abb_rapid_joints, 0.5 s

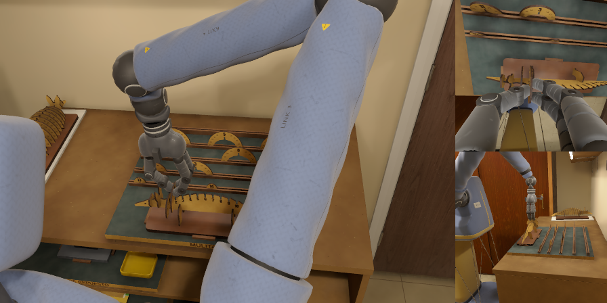R joints 131 19 -117 123 -64 27 -81, 589 -32 143, 0 -8 -100, 0 -100 8, 0, tips 0 -11 175, 15 9 177, -15 9 177. Torso joints 586. Base. Camera -147 -307 905, 75 14 -65, 14 -99 -4
MoveAbsJ [131.0,19.4,-117.2,123.3,-64.2,26.6,-80.6], vmax, fine, tool0;
g_MoveTo 0.0;
Set_thumb [0.0,-11.0,175.4];
Set_index [15.2,8.9,177.2];
Set_middle [-15.2,9.0,177.3];
Set_torso [586.4];
Set_base [0.0,0.0,0.0];

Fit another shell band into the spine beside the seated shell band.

MoveAbsJ [130.3,18.7,-117.5,123.8,-64.3,24.8,-79.6], vmax, fine, tool0;
Set_thumb [0.0,16.1,159.7];
Set_index [15.2,-12.0,166.4];
Set_middle [-15.2,-11.9,166.4];
